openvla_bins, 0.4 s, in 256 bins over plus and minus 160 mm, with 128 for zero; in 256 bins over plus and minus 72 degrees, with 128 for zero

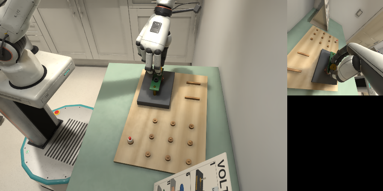R 61 -116 817, 6 64 76, -47 69 -55, 29, tips 22 41 176, 34 92 179, 9 92 178, -14 57 90, -30 56 81. Camera 670, -5 -64 -77

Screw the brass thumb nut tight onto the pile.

127 129 130 123 81 74 55 128 127 129 128 127 128 128 127 128 128 128 131 128 128 130
